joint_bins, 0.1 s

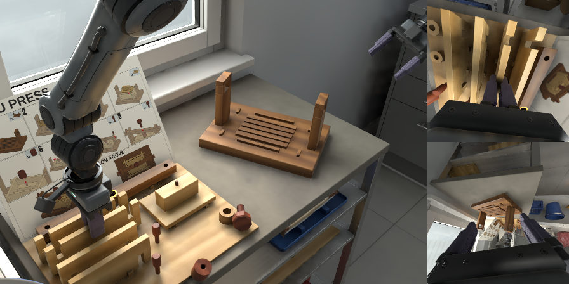R joints -15 46 -12 97 -60 3 -19, 308 -234 199, 14 74 -66, -95 -9 -29, 94. L joints -2 68 -50 61 -35 2 -4, 199 641 74, 0 0 -100, 97 24 0, 11. Torso joints 696. Base. Camera -453 725 756, 70 -38 -60, -47 -88 2

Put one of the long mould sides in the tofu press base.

128 128 128 128 128 128 128 255 120 143 131 151 130 125 138 1 128 128 128 128
